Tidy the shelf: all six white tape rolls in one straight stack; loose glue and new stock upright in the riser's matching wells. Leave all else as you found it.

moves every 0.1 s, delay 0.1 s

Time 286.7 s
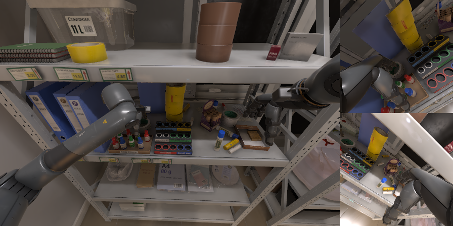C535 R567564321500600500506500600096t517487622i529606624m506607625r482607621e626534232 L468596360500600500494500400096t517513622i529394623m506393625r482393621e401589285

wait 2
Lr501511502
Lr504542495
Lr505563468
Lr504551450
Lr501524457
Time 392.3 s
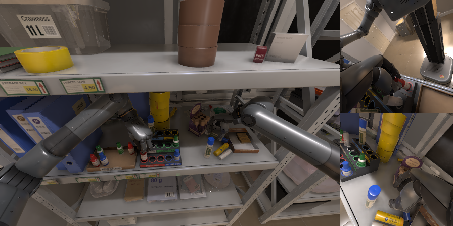C535 R555608358484598491452500588035t517522623i526573625m506572625r487540566e619575264 L473609336503600500420502560008t517467623i524442624m506443625r486458556e402586288

hold
L499500500500500501500
L499501499
L499502499
L500504500
L500506500
L500507500
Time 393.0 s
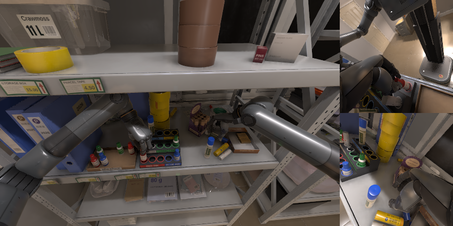C535 R555608358484598491452500588035t517522623i526573625m506572625r487540566e619575264 L472609336502600500420502560008t517467623i524442624m506443625r486458556e402586288

L500508500
L500508499
L500508499
hold
L500501500
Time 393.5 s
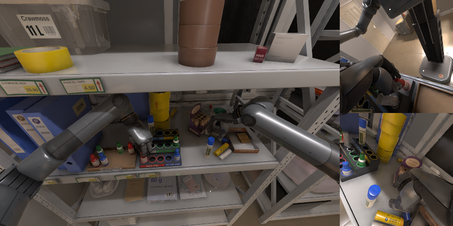C535 R555608358484598491452500588035t517522623i526573625m506572625r487540566e620575264 L472614336502600500420502560008t517467623i524442624m506443625r486458556e402587287

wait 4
L499499500
hold
hold
hold
Lt501493498i500504499m500504498
Lt499500500i500501500m500501500
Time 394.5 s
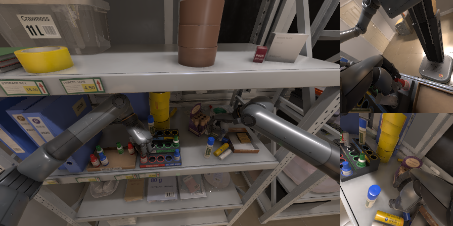C535 R555608358484598491452500588035t517522623i526573625m506572625r487540566e620575264 L472614336502600500420502560008t517467623i524442624m506443625r486458556e402587287

Lt500501500i500499500m500499500
Lt500501500i500498500m500498500
Lt500501500i500497500m500497500
Lt500502500i500497500m500497500
Lt500503500i500497500m500497500
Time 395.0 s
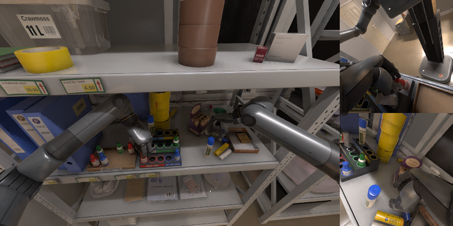C535 R555608358484598491452500588035t517522623i526573625m506572625r487540566e620575264 L472614336502600500420502560013t517469624i525439625m506441625r486458556e402587287

Lt500502500m500496500r500501502
Li500498500r500501505
Lr500500506
L500495500i500499500r500501506
L500487500r500501505
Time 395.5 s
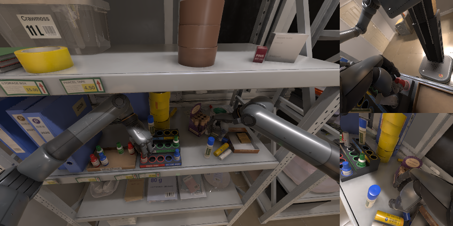C535 R555608358484598491452500588035t517522623i526573625m506572625r487540566e620575264 L472614336502600500420502560019t517471624i525436625m506436625r487459561e402587287

L499485496497498501500r500501504
L496490488493494502500
L493496481490491503500t500505500i501495500m500494500
L489502476488489504500i501494500
L486504476489487504500
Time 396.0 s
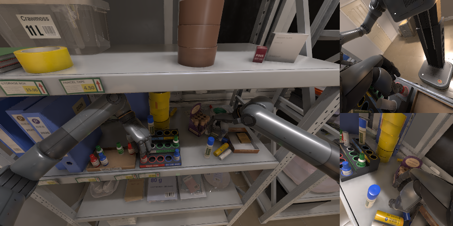C535 R555608358484598491452500588035t517522623i526573625m506572625r487540566e619575264 L470609331499600491416504554021t517472624i525435625m506434625r487460566e399586285

L484504478492485504500t500502500
L483503483496483503500e476492473
L483501490500482503500
L484499498503483502500
L486498505505483502500
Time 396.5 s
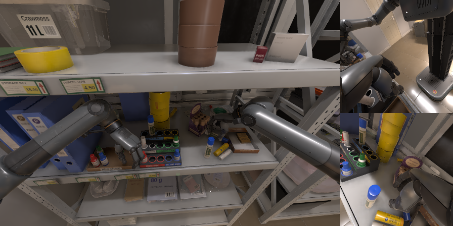C535 R555608358484598491452500588035t517522623i526573625m506572625r487540566e620575264 L462610321498598479404503526030t517476624i526430625m506430625r487460566e388583272

L488498511506483502500
L491497515507483502500
L493496520507483501500
L495496525506482501500
L496496528505482501500
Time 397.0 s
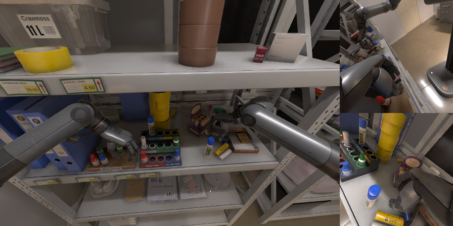C535 R555608358484598491452500588035t517522623i526573625m506572625r487540566e620575264 L456609328500600490400499494030t517477624i526430625m506430625r487460566e382579264

L498496530505482501500
L499496531504482501500
L500496530504482501500
L501496525504483501500
L501497517503485500500
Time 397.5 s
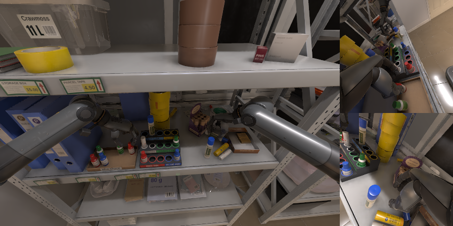C535 R555608358484598491452500588035t517522623i526573625m506572625r487540566e620575264 L455607344500600498408499461030t517477624i526430625m506430625r487460566e383579266

L501499509501489500500
L500500504501494500500
hold
L500500500
hold
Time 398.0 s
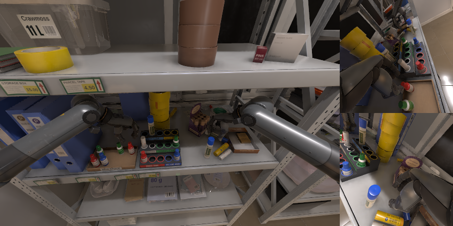C535 R555608358484598491452500588035t517522623i526573625m506572625r487540566e620575264 L455606350500600500416500446030t517477624i526430625m506430625r487460566e383579267

hold
L500508500
L500516500
L499518500
L499515500
L500511500
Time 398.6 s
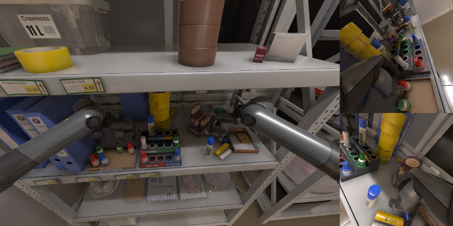C535 R555608358484598491452500588035t517522623i526573625m506572625r487540566e620575264 L455612350500600500416500446030t517477624i526430625m506430625r487460566e384581266

L501508500
L500505500
hold
hold
Lt500496500i500503500m500504500
Lt500494500i500505500m500506500
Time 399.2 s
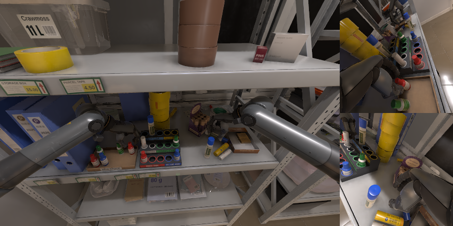C535 R555608358484598491452500588035t517522623i526573625m506572625r487540566e620575264 L455615350500600500416500446030t517477624i526430625m506430625r487460566e384582266

Lt500494500m500506500
Lt500495500i500505500m500506500
Lt500496500i500505500m500506500
Lt500496500i500505500m500506500
Lt500495500i500505500m500506500
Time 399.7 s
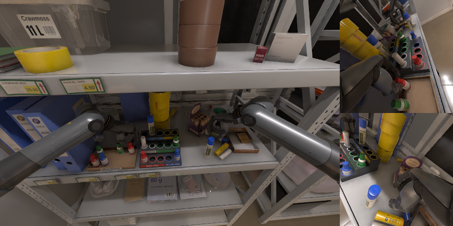C535 R555608358484598491452500588035t517522623i526573625m506572625r487540566e620575264 L455615350500600500416500446015t517469624i525437625m506438625r487460566e384582266

Lt500495500i500505500m500506500
Lt500498499i500501499m500502499
Lt501492498i500503499m500503498r500500499
Lt502486495i500505497m500505496r500500497
Lt502483494i499508497m500507496
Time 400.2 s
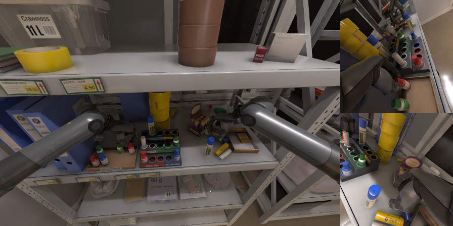C535 R555608358484598491452500588035t517522623i526573625m506572625r487540566e620575264 L455615350500600500416500446010t517467624i525440625m506443625r487460566e384582266

L500499499r500500497
L501494499i499509498m500508497r500500497
L500489500
L500485500r500500497
L500485500
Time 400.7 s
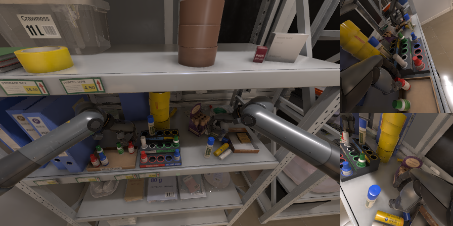C535 R555608358484598491452500588035t517522623i526573625m506572625r487540566e620575264 L455613350500600501416500446007t517465623i525439625m506443625r487460561e384581266

L500490500r500499497
hold
hold
Lr500499499
L500499498
L500495489499501500500
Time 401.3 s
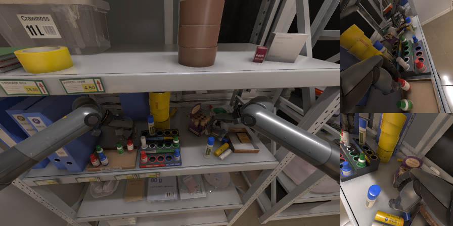C535 R555608358484598491452500588035t517522623i526573625m506572625r487540566e620575264 L455609350500600500416500446007t517465623i525440625m506444625r487458558e384580267

L501491479498501501500
L506491468497502501500
L513493461495502500500
L523496463493500500500
L534499471492497499500
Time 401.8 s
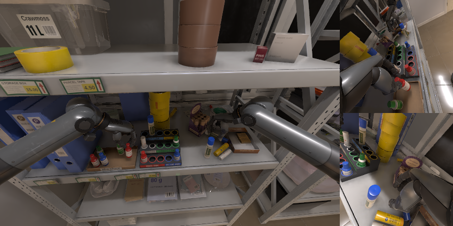C535 R555608358484598491452500588035t517522623i526573625m506572625r487540566e620575264 L458605337500600496415498448007t517465623i525440625m506444625r487458557e380577261

L541501482492495498500
L544501491493494497500
L539497502499492496500
L530494512505490496500
L515494517510491497500t501486495r500499499
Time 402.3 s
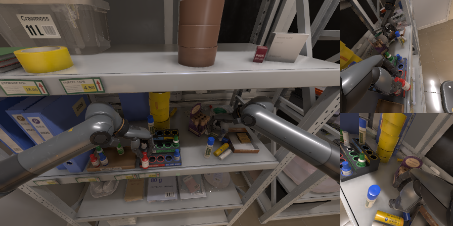C535 R555608358484598491452500588035t517522623i526573625m506572625r487540566e619575264 L478605328504599485420495440007t517465623i525440625m506444625r487458557e386581270

L502498519513494499500
L497508513510496499500
R499500500 L496515507505498499500
L498512503502499500500
R501500500 L500505501
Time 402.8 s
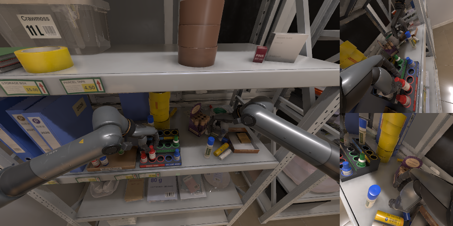C535 R555608358484598491452500588035t517522623i526573625m506572625r487540566e620575264 L482607336508600502427507432007t517466623i525440625m506444625r486457556e387584271

hold
hold
hold
hold
L499502500501500500500
L499504500
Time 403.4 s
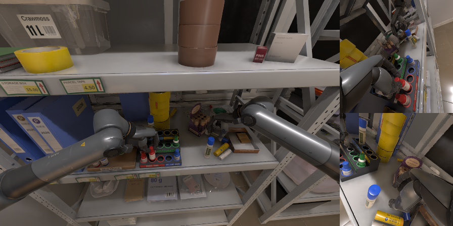C535 R555608358484598491452500588035t517522623i526573625m506572625r487540566e620575264 L482608337508600502427507432007t517466623i525440625m506444625r486457556e387585270

L499506500
L499507500
L500508500
L500509500
L500508500
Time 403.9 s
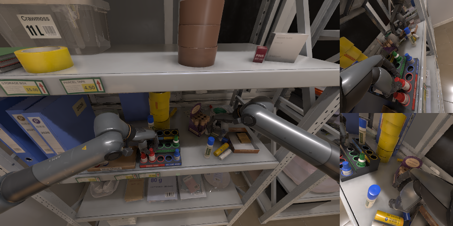C535 R555608358484598491452500588035t517522623i526573625m506572625r487540566e620575264 L481611337508600503427508432007t517466623i525440625m506444625r486457556e387586269

L500507500
L500505500
hold
hold
Lt500486496i499509497m500507497
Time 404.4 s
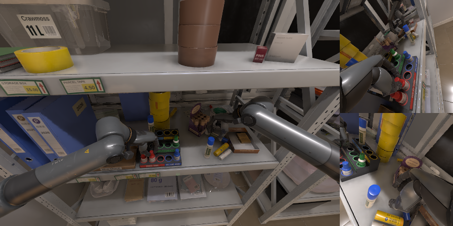C535 R555608358484598491452500588035t517522623i526573625m506572625r487540566e620575264 L481615337508600503427508432007t517466623i525440625m506444625r486457556e387587268

Rt500497500i500502500m500503499 Lt500489497i499507498m500505498
R501499499498502505500t500495500i500504500m500504499 Lt500496499i500502499m500502499
R502498499495504510500m500504500 Lt501500500i500499500m500499500
R503497497493505514500 Lt501501500i500498500m500499500
R504496496493505516500 Lt500502500i500498500m500498500
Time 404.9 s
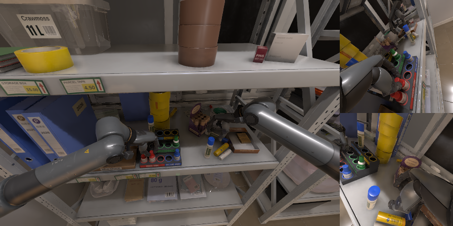C535 R555608358477597488455500589042t517518623i526576625m506576624r487540566e620576263 L481615337508600503427508432009t516467624i525439625m506443625r486457556e387587268

R505495495493505516500 Lt500502500i500498500m500498500
R504495495493505516500 L500498499t500504500i500496500m500496500
R504494494493506516500 L500491499t500502500i500497500m500495500r500501502
R504494494493506516500 L499483500i500499500r500501505
R504496495494505515500 L493474498499499499500t500505500i500496500m500492500r500501505
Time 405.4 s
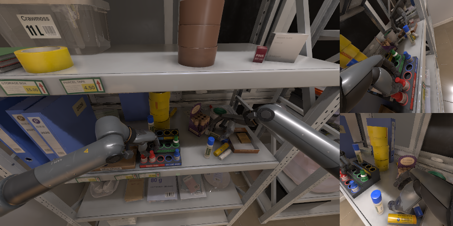C535 R556605355448583481464499593043t517517623i526577625m506577625r487540566e621578258 L481613337508600503427508432017t517471624i525435625m506438625r486457557e387587268

R502498497495504512500 L483470496498498497500t500508500i501493500m500490500r500501505
R501499498496502507500 L468476495496496496500r500501505
R499499499498501503500 L455486495494494495500r500501504
L451496503492492496500t500502500r500501503
L455503514491490499500
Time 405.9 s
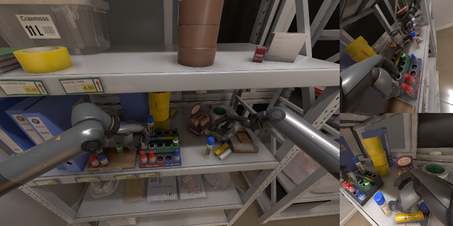C535 R557603353432570478470501595044t517517623i526577625m506577625r487540566e621581255 L468601335513599499432508427034t517478624i526428625m506427625r487459565e380578260

L471506531492489502500
L489506546494488504500
L498501552498486503500
L501495548501485501500
L500493534502486499500
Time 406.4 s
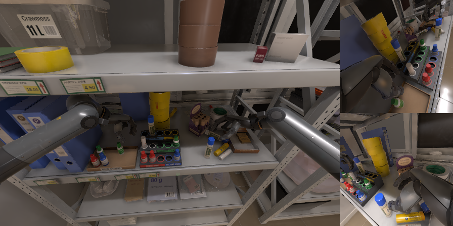C535 R557603353432570478470501595044t517517623i526577625m506577625r487540566e622581254 L455603352514599490449498414035t517479624i526428625m506427625r487460566e382576266

L499494521502488498500
L500497509501493499500
L500499503
hold
hold
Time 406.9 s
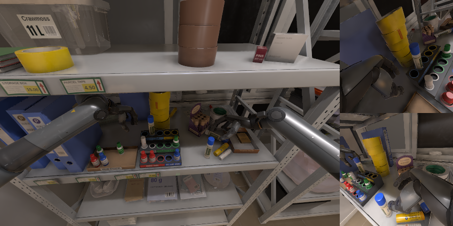C535 R557603353432570478470501595044t517517623i526577625m506577625r487540566e622581255 L456600363517598493464500407035t517479624i526428625m506427625r487460566e386578273

hold
hold
R492502492
R484505486e504497491 L501500500
R481508483
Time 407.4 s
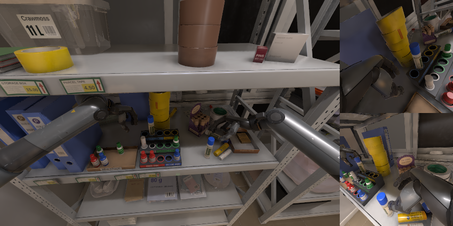C535 R554604351432570478470501595044t517517623i526577625m506577625r487540566e622581254 L455600363517598494464500407035t517479624i526428625m506427625r487460566e386578273

R482510484
R487513489
R494514495
R498513499
R500510500
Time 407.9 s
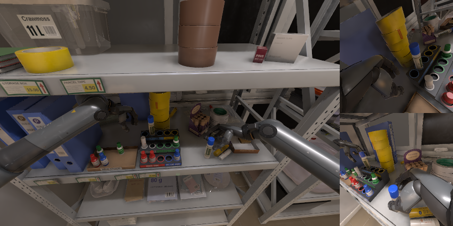C535 R548610345433571478470501595044t517517623i526577625m506577625r487540566e623582250 L456600363517598494464500407035t517479624i526428625m506427625r487460566e386578273

hold
R500501500
Rt500503500i500497500m500497500
Rt500505500i500495500m500495500
Rm500495500
Rt500504500i500495500m500495500
